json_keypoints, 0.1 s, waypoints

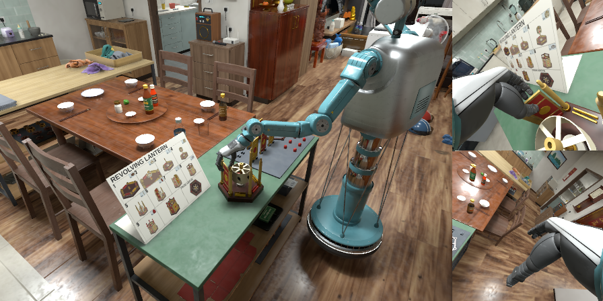R 460 -109 691, 0 0 -100, 100 0 0, 96, tips 15 -12 123, 21 106 124, 4 106 125. L 254 806 159, 4 11 -99, -25 -96 -12, 24, tips 15 -27 124, 21 -66 125, 4 -66 125. Base. Camera -550 1433 927, 65 -51 -55, -62 -79 0
{"right": {"points": [460.1, -108.7, 810.8, 401.8, -108.7, 691.0, 517.8, -108.6, 690.7], "thumb": [15.0, -12.0, 123.1], "index": [21.2, 105.6, 124.3], "middle": [4.0, 106.3, 125.3]}, "left": {"points": [249.0, 792.7, 278.4, 248.9, 784.7, 156.7, 259.7, 826.8, 161.8], "thumb": [15.2, -27.4, 124.5], "index": [21.3, -66.3, 125.3], "middle": [3.6, -65.9, 124.7]}, "base": [0.0, 0.0, 0.000]}

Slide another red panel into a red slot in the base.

{"right": {"points": [460.2, -108.7, 809.9, 402.1, -108.8, 690.0, 518.1, -108.8, 689.9]}, "left": {"points": [248.9, 792.7, 277.8, 248.5, 783.6, 156.0, 259.9, 827.9, 161.4], "thumb": [15.3, -26.3, 124.4], "index": [21.3, -67.7, 125.2], "middle": [3.6, -67.3, 124.8]}, "base": [-0.4, 0.5, 0.000]}
